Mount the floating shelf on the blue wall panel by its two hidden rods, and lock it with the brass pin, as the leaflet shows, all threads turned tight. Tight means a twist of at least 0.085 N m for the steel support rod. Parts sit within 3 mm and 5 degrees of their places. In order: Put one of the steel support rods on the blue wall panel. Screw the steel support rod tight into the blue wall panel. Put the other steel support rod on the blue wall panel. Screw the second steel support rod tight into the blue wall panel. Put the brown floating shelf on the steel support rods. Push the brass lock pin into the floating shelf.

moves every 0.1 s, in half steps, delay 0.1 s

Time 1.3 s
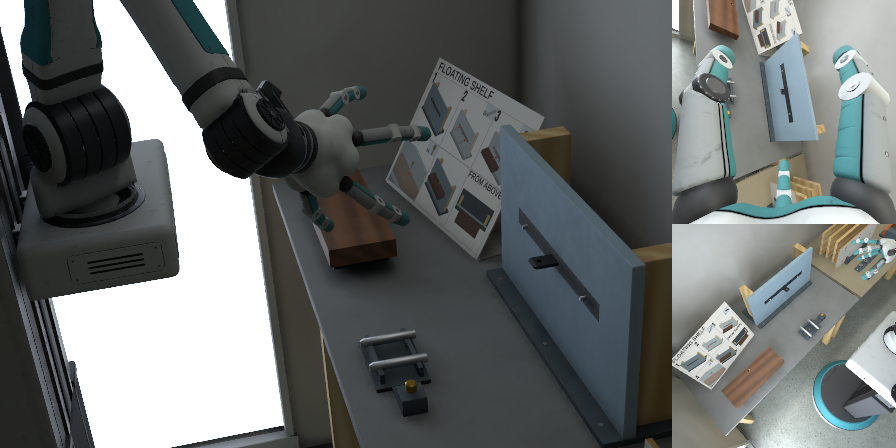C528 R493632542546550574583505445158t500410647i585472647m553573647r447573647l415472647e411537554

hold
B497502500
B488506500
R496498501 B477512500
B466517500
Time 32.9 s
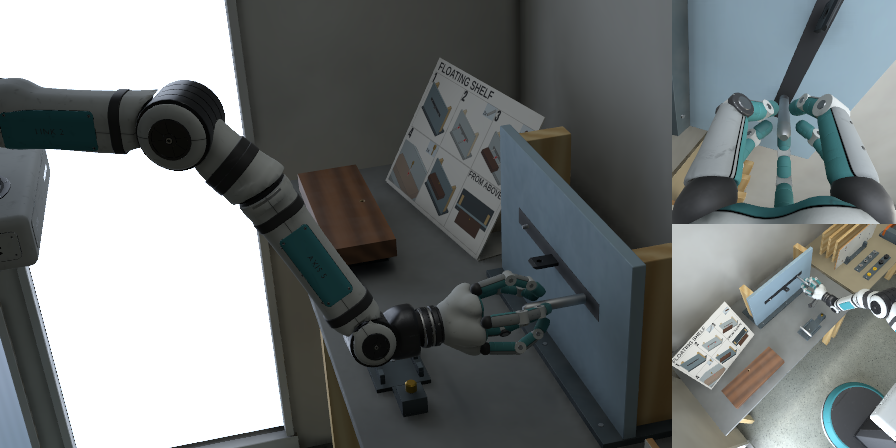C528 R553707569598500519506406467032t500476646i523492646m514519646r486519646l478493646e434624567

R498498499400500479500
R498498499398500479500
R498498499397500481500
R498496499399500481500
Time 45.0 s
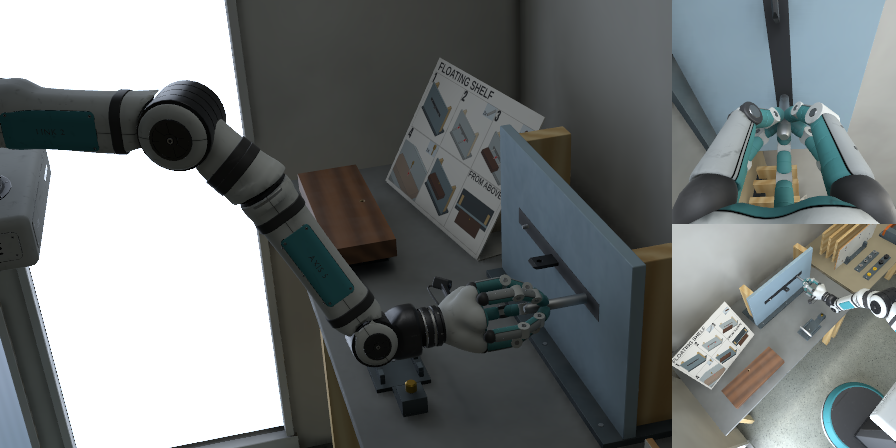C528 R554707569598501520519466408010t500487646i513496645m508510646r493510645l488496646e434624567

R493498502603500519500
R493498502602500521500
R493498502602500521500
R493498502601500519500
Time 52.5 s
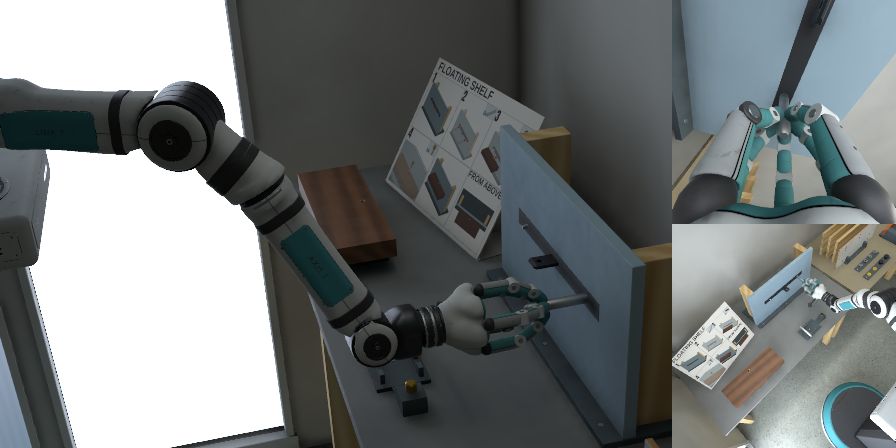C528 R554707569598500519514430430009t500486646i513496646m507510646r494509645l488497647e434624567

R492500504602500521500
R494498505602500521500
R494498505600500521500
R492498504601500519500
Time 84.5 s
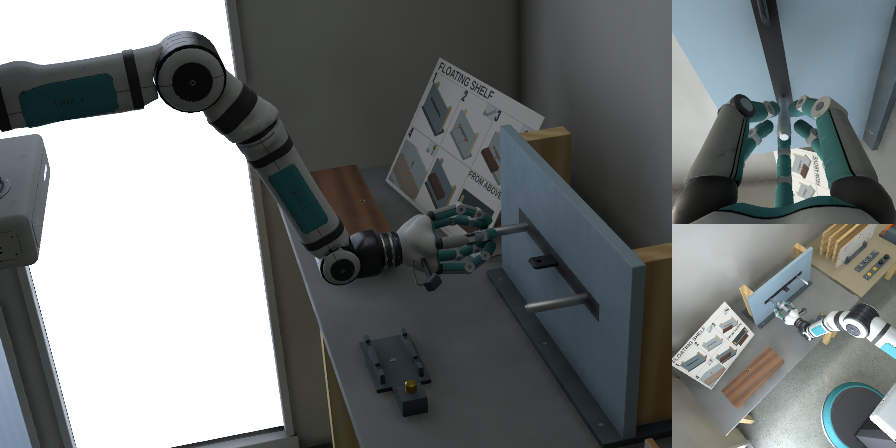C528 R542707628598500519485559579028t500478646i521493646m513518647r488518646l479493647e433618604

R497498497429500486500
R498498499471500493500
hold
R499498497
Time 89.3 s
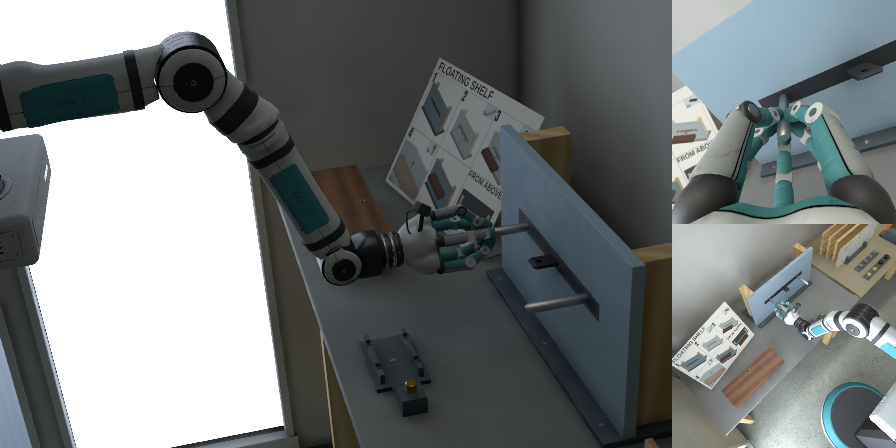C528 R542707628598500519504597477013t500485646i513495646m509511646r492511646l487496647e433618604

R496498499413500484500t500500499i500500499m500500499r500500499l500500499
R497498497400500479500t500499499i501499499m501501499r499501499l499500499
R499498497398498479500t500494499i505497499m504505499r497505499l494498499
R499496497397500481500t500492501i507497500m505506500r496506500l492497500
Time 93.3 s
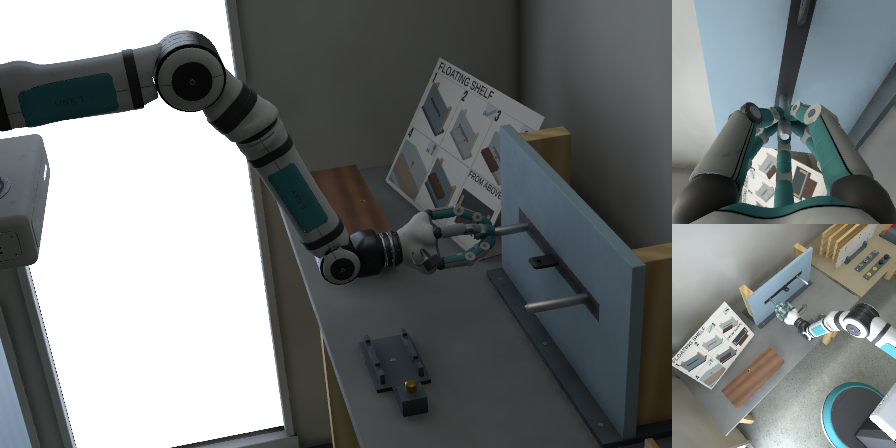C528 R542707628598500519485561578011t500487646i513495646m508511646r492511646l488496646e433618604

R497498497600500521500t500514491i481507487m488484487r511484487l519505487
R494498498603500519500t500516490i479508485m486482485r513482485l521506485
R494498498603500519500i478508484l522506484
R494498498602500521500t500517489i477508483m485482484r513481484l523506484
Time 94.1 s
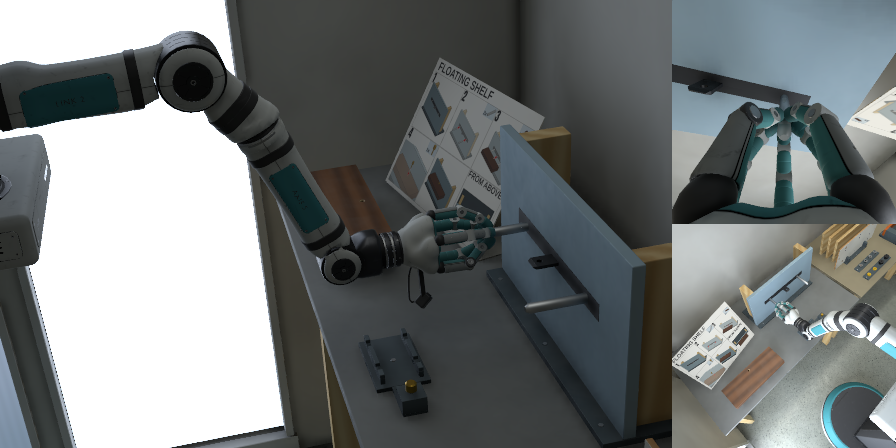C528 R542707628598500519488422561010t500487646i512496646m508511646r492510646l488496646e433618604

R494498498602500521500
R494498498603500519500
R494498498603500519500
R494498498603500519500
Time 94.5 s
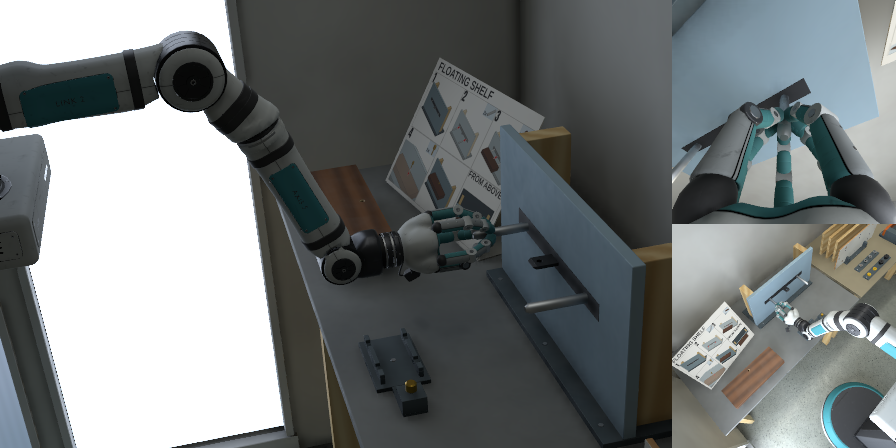C528 R542707628598500519502401489010t500487646i512496646m508511646r492510646l488496646e433618604

R494498498603500519500
R494498498603500519500
R494498498600500521500l523505483
R494498498600500521500
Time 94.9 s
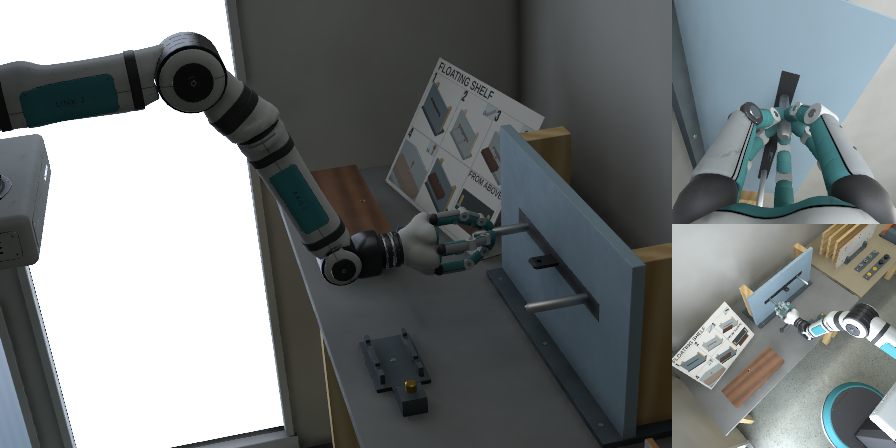C528 R542707628598500519515438423010t500487646i512496646m508511646r492510646l488496646e433618604

R494498498603500519500
R494498498603500519500
R495498496603500519500
R493498496602500521500
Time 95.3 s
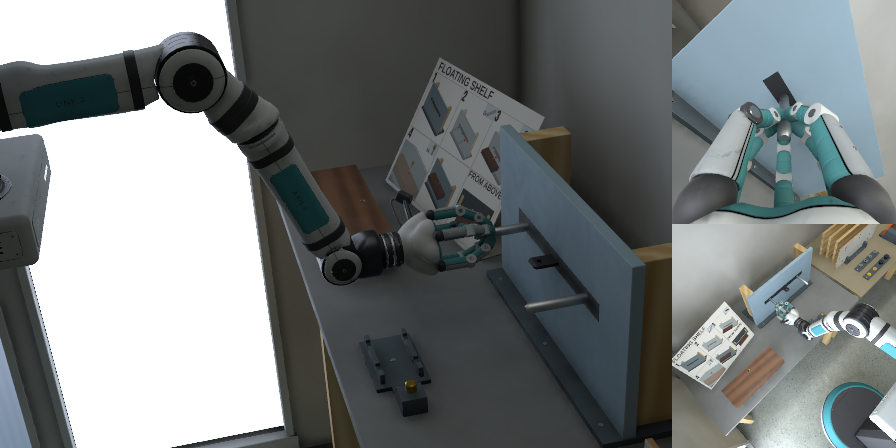C528 R542707628598500519519511402010t500487646i512496646m508511646r492510646l488496646e433618604

R492498498602500521500
R492498498601502519500t500517489m485481484r514481484l524505483
R493498496601502519500
R493498496602500521500
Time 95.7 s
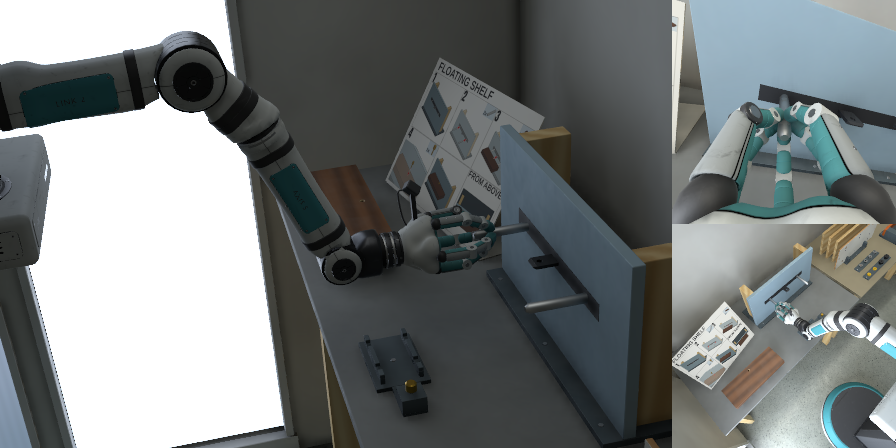C528 R542707628598500519512577438010t500487646i512496646m508511646r492510646l488496646e432618604

R493498496583500517500
R493498496543500509500
hold
hold
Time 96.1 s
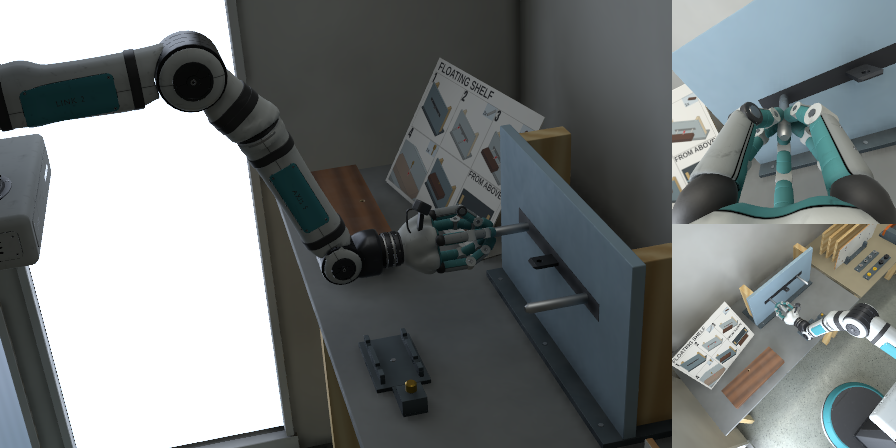C528 R543707628598501519503598481010t500487646i512496646m508511646r492510646l488496646e433618604

Rt500514491i481506487m487485487r511484487l519504487
R492498498496500499500t500505497i492502496m495494496r504494496l508501496
R492498498490500497500t500499500i501500500m501500500r500501500l499500500
R495498496480500496500
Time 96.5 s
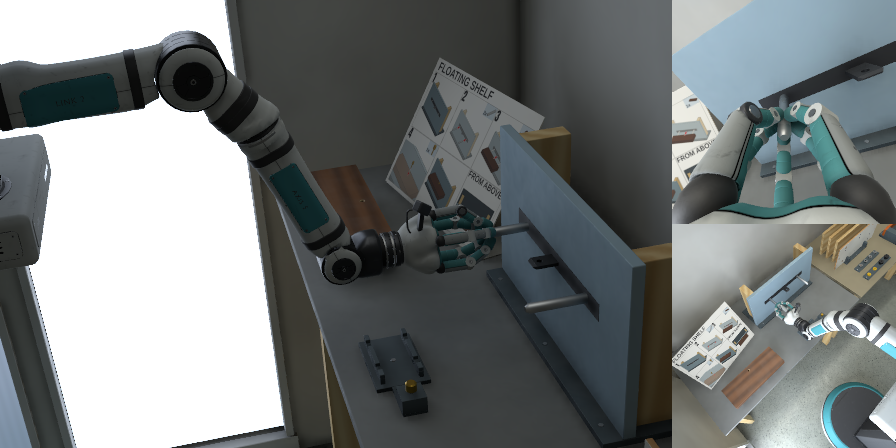C528 R542707628598500519504598478013t500486646i513496647m509512646r491511646l487496646e432618604

R495498496447500490500m500500499r500500499
R495498496414500482500t500500499i500500499m500500499r500500499l500500499
R497498497400500479500t500498499i502499499m501502499r499502499l498499499
R499498497397500481500t500493500i506497500m504505500r497505500l494498500
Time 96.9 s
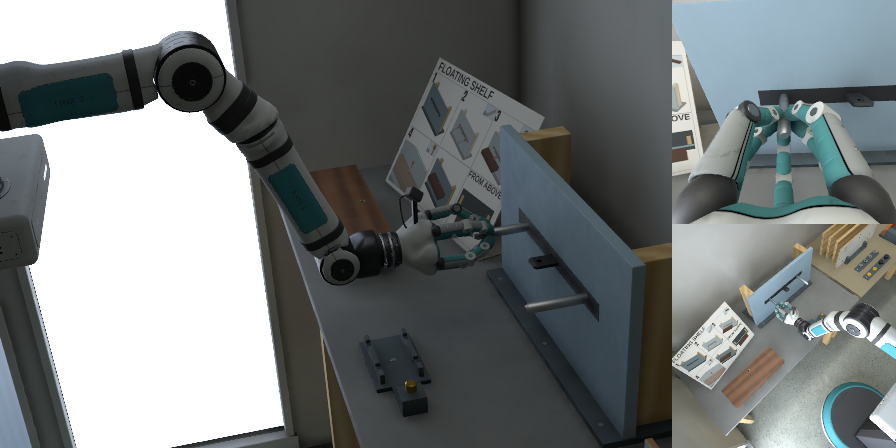C528 R542707628598500519513571431015t500485646i515495646m509513646r491512646l486495646e432618604

R499498497397500481500t500493500l493498500
R499498497398498479500t500495501i504499501l495499501
R499498497398498479500t500499501
R499496497398500479500
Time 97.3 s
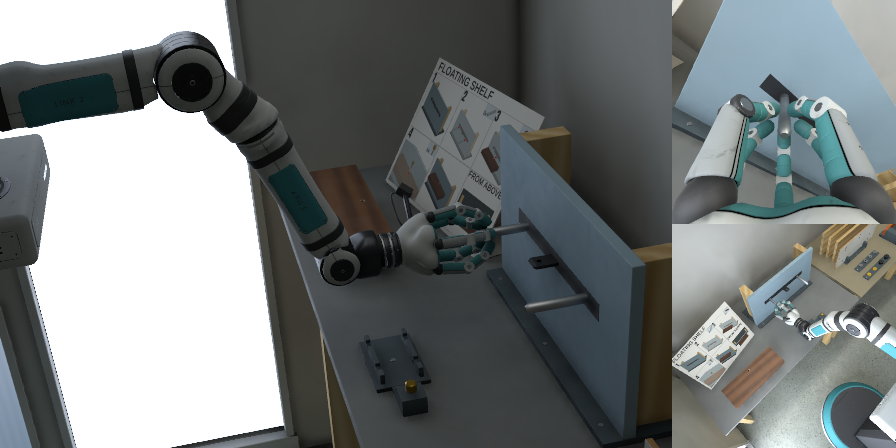C528 R542707628598500519519500402027t500478646i520493647m513517646r488517646l480494646e433618604

R498496499397500481500
R498498499397500481500m500500501
R499498497398500479500
R499498497398500479500
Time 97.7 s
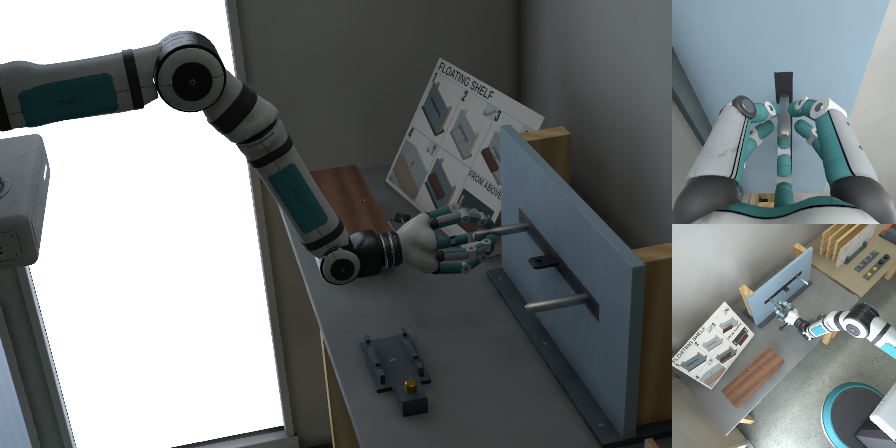C528 R542707628598500519513429431027t500479647i520494647m513518647r488517646l479494647e433618604

R499498497397500481500
R499498497397500481500
R497496497398500479500
R497496497398500479500
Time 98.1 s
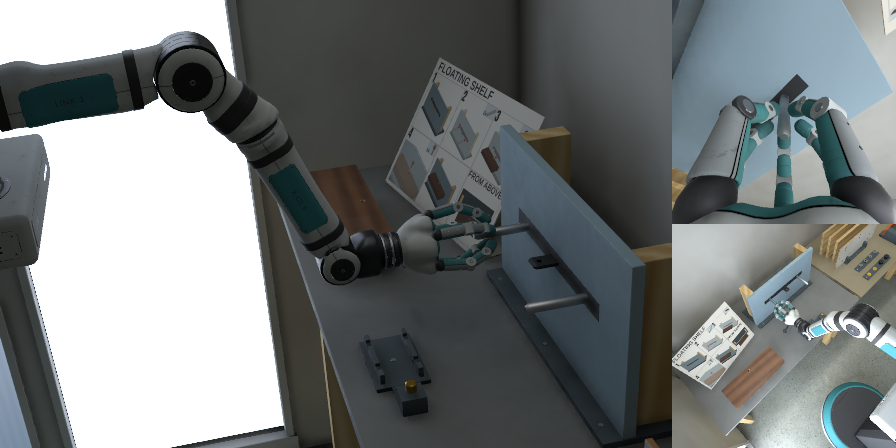C528 R542707628598500519500400501027t500479647i520494647m513518647r488517646l479494647e433618604

R499498497397500481500
R499498497397500481500
R499498497397500481500
R499498497398500479500
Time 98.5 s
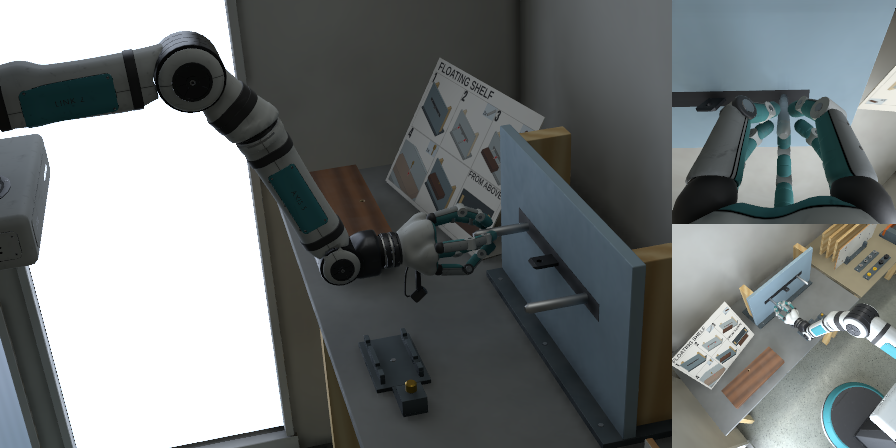C528 R542707628598500519487431571027t500479647i520494647m513518647r488517646l479494647e433618604

R499496497398498479500
R499498497397500481500
R499498497397500481500
R496498499398500479500
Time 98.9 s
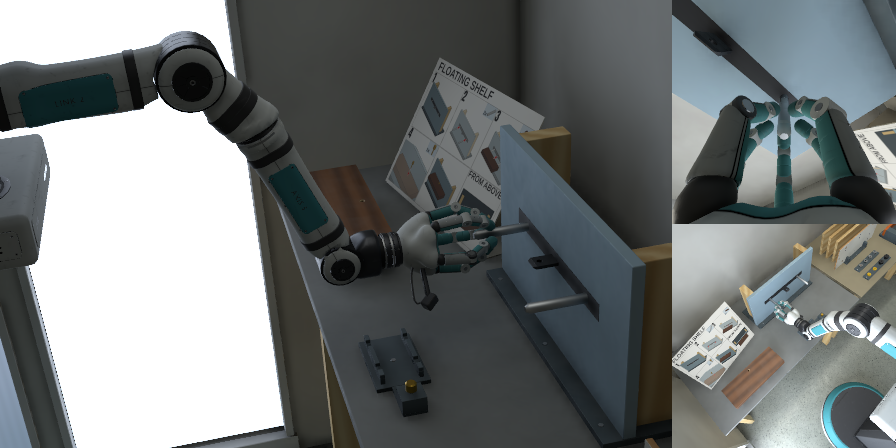C528 R542708628598501519481502598027t500479647i520494647m513518647r488517646l479494647e432618604

R497496497398500479500
R499498497398500479500
R499498497400500479500
R499498497405500481500
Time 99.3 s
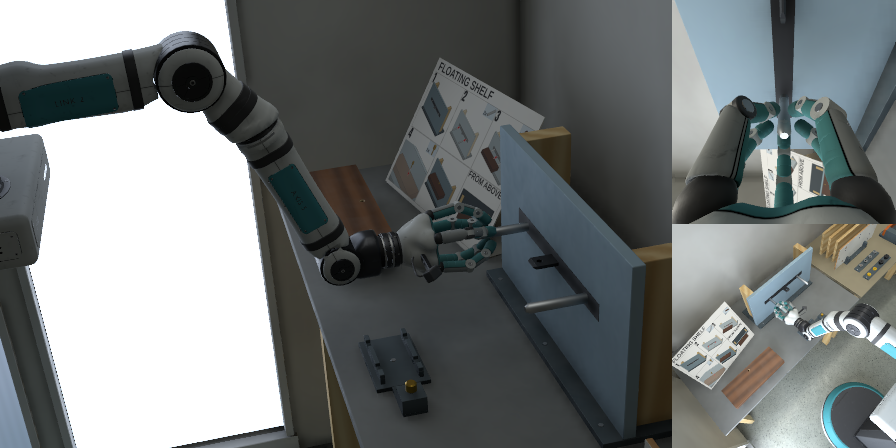C528 R542707628598500519487572568027t500479647i520494647m513518647r488517646l479494647e433618604

R498496499441500488500
R499498497478500495500
R499498497
hold
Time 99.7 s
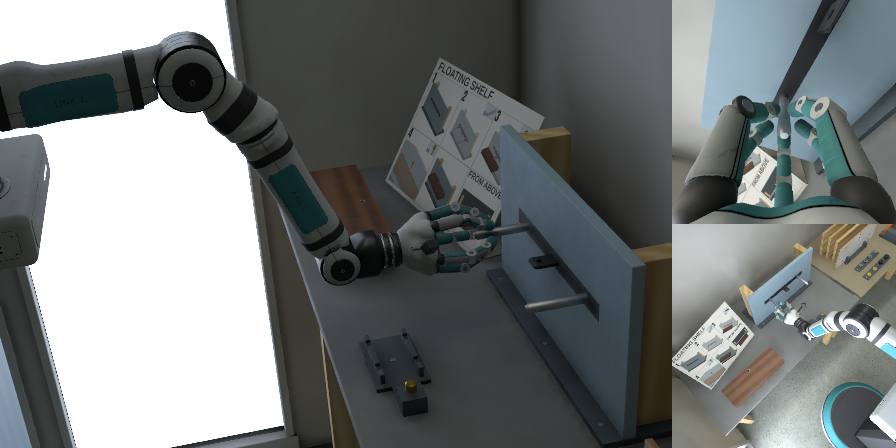C528 R542707628598500519491588546027t500479647i520494647m513518647r488517646l479494647e433618604

Rt500502500i498500500m498498500r500499501l502500500
R497498497502500501500t500506500i495501500m496495500r502497501l505501500
Rr503496500
R499498497504500501500t500506500i495502500m496495500r504495500l505502500
R499496497508500502500t500506500i495502500m496495500r504495500l505502500
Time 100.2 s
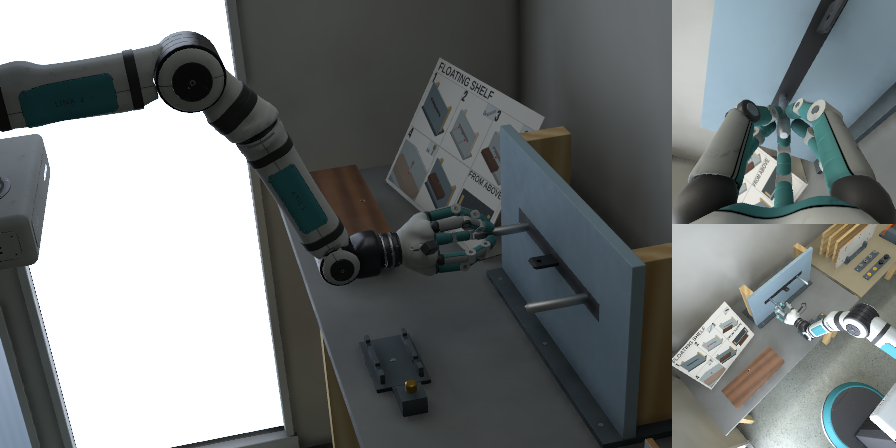C528 R542707628598500519491588547017t500484647i516495647m510513647r490514647l484495647e433618604

R499496497516500503500t500501500i495502500m496495500r503495500l505502500
R498498499530500505500i494502499m499498499r504495499l506502499
R498498499557500511500t500507497i492503496m494492495r505493496l507502496
R501498498585500516500t500518490i480507486m486482485r513482486l520506486
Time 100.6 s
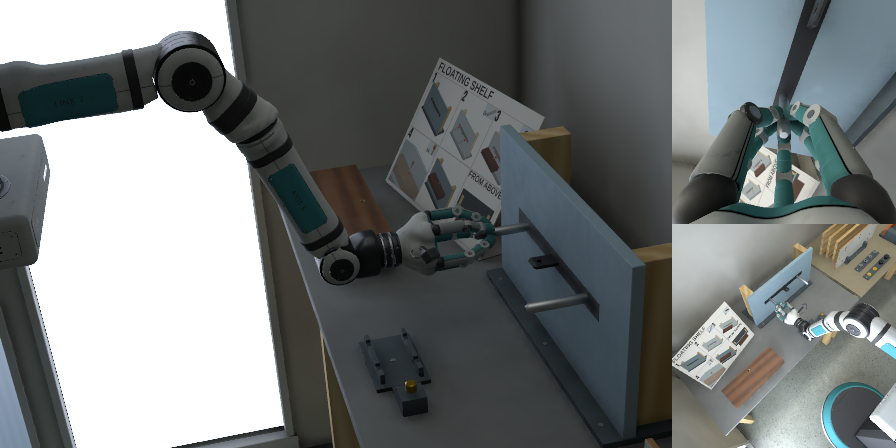C528 R542707628598500519487573567012t500485647i513495648m509511648r492511648l487496648e432618604

R499498497599500518500t500526483i468511474m479473474r519473474l531510475
R499498497603500519500t500527480i466512469m477470469r520470469l533510471
R497498497600500521500t500527481i467512471m478471470r520471470l533510472
R496498499600500521500
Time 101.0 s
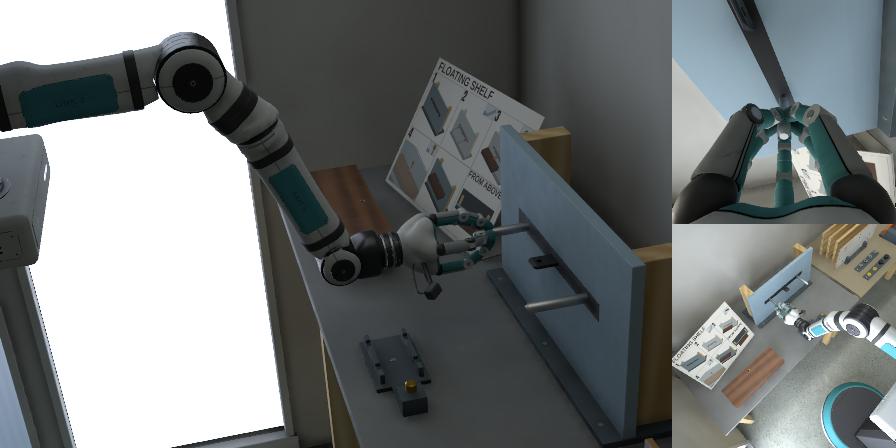C528 R542707628598500519481505598009t500488647i512495647m508510647r493510647l488496646e433618604

R496498499600500521500l532510473
R496498499600500521500
R496498499603500519500
R496498499603500519500
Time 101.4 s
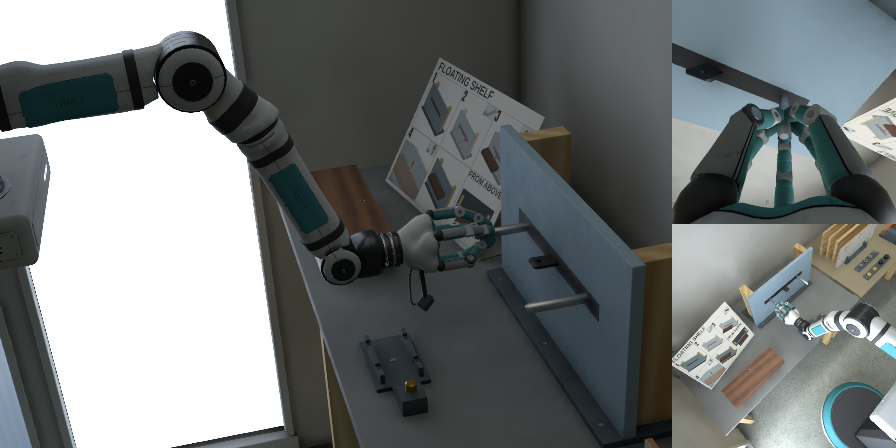C528 R542707628598500519486433573009t500488647i512495647m507510647r493510647l488496646e433618604

R496498499600500521500
R496498499600500521500
R496498499600500521500
R496498499600500521500r519470471
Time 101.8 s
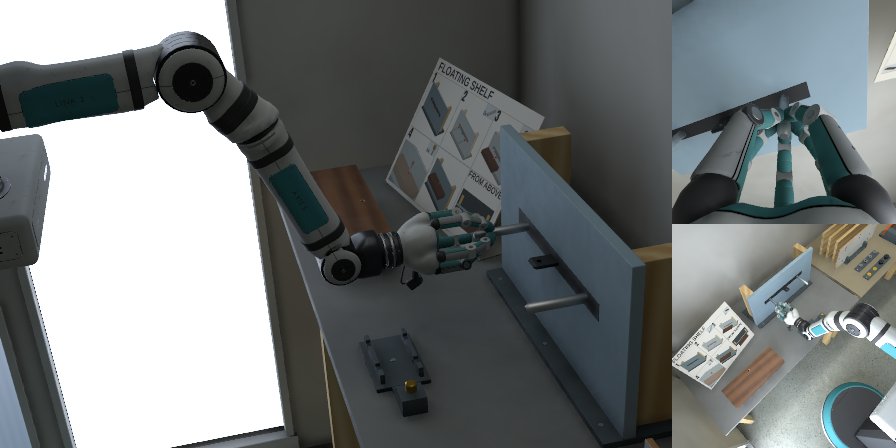C528 R542707628598500519499400507009t500488647i512495646m507510647r493511647l488496646e433618604

R496498499601500519500
R496498499603500519500
R496498499602500521500
R494498498600500521500
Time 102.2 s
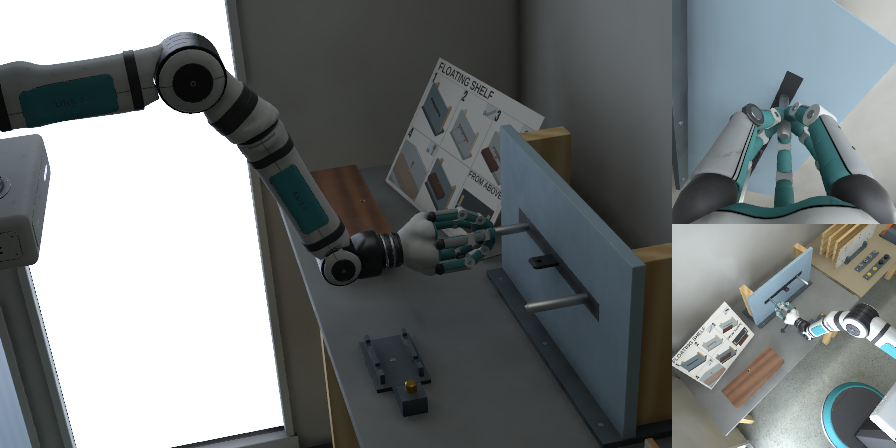C528 R542707628598500519513424436009t500488647i512495646m507510647r493510647l488496646e433618604

R494498498600500521500
R496498499600500521500
R494498498601500519500
R494498498601502519500
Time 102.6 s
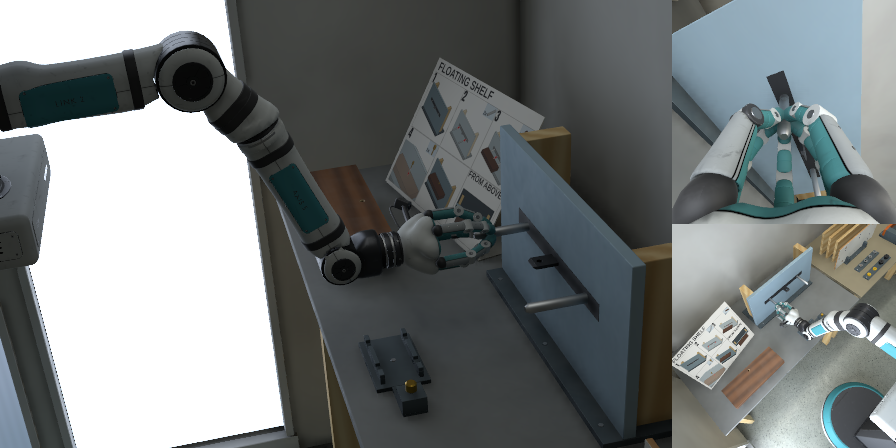C528 R542707628598500519519491402009t500488647i512495647m508510647r493511647l488496646e433618604

R494498498602500521500i468513471l532509473
R495498496602500521500
R495498496598500520500t500526482i468515471r516468471l532507474
R495498496567500512500m475473471l532504474
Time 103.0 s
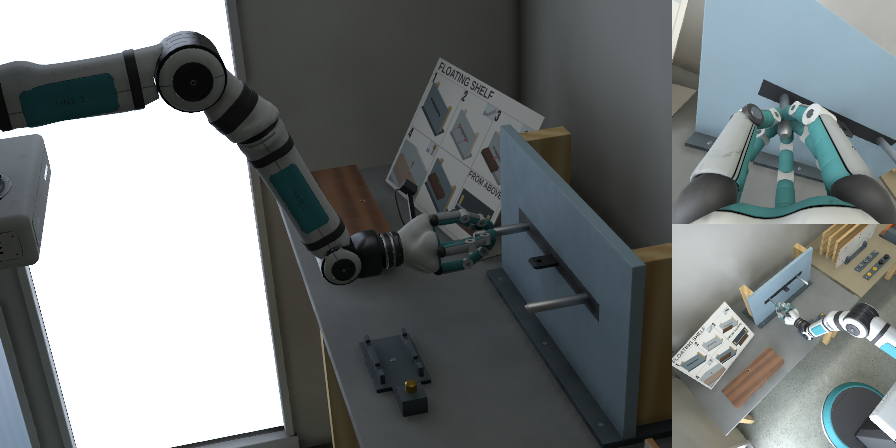C528 R542707628598500519515562423010t500488647i511493646m511507647r497513647l488500645e433618604

R495498496528500504500i469517471m473475471r513466471l533500475
hold
Rt501526482i469520471m471477471r511466471l533497475
R495496496502500501500
R495496496513500504500t501526482m470478471r510465471l533495475
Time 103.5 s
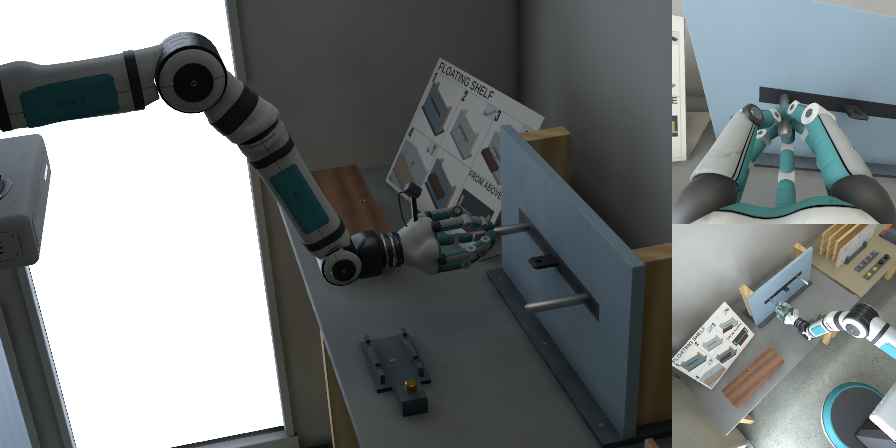C528 R542707628598500519514572432010t500488647i511493646m512506647r498512646l489501645e433618604

R495496496525500506500t501526482i470521470m469478471l533494475
R495498496522500505500t501526482r509464471l534493475
Rt501526482i471523471m468479471r508464471l534491475
Rt502526481i471524470m467480471l534490474
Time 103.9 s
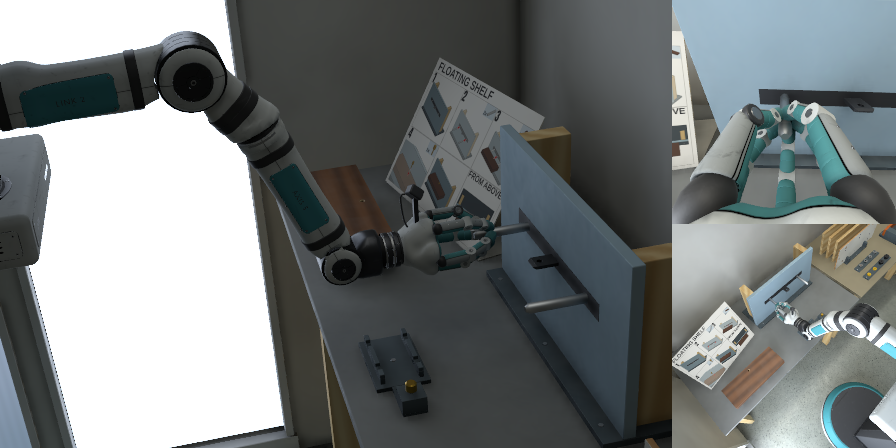C528 R542707628598500520511580441010t500488647i511492646m513506646r499512646l489501645e433618604

Rt502526481m466481471r507463471l534489474
Rt502522485i474522476m471484477r506466474l531491480
Rt502516489i483518485m476489484r502474484l520491489
R495496496504502501500t501490503i510507503m489506498r489492498l492486504
Rt500453508i563486505m518540508r467531508l437474506
Rt500433503i596472487m537558504r459552505l408467490
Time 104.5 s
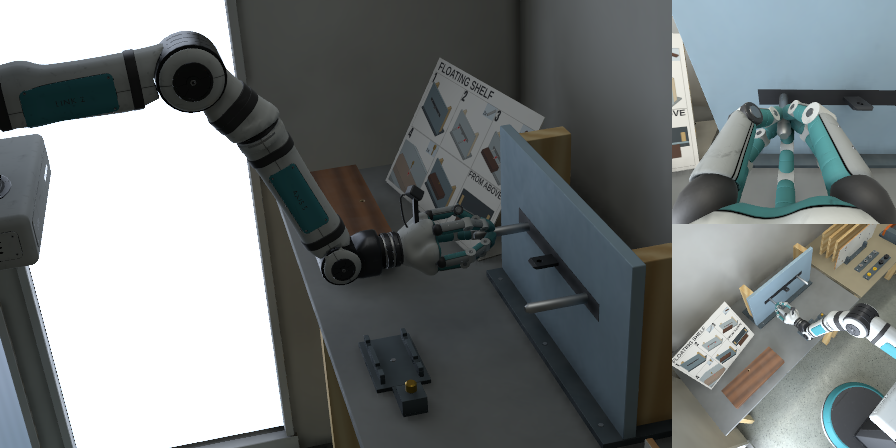C528 R542707628598501519511581442026t500474651i525494651m509516649r487513648l475489652e432618604

Rt500444499i586470479m541554500r466551502l420477484
Rt500468494m526534493r479532495l454487480
Rt500482494i519494486m512517493r486518493
Rt500489496i508497493m506508496r491512495l490497492
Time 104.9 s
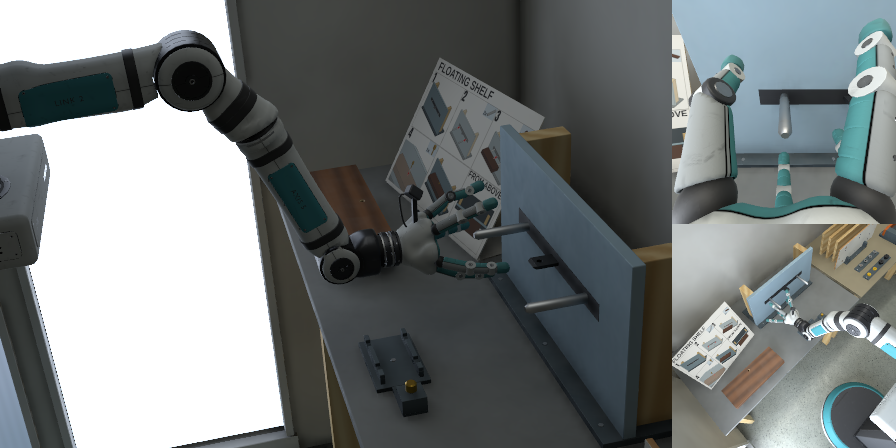C528 R542707628598501519511581442151t500415649i610465632m550569649r452565650l394466636e432618604

Rl494498495
hold
R497498497t500503500m500500499r500500499l496498496
R485498493499500502500t500507500m497497500r503497500
